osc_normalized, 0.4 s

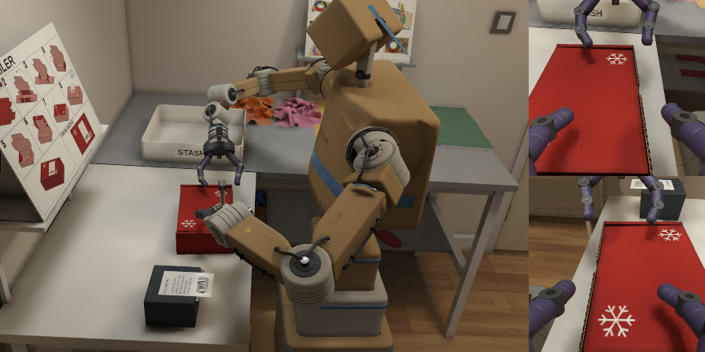R 369 -57 910, -8 88 -47, 100 6 -5, 74, tips 0 -46 146, 0 45 147. L 363 86 910, 3 -88 -47, -100 -6 5, 80, tips 0 49 147, 0 -48 147. Base. Camera 352 1181 1680, -7 -85 -52, -100 5 6

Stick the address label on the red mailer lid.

[0.000, 0.000, 0.000, 0.000, 0.000, 0.000, -0.18, 0.000, 0.000, 0.000, 0.000, 0.000, 0.000, 0.000, 0.000, 0.000, 0.000, 0.000, 0.000, -1.00, 0.000, 0.119, -0.006, 0.000, -0.117, -0.006, 0.000, 0.000, 0.000]
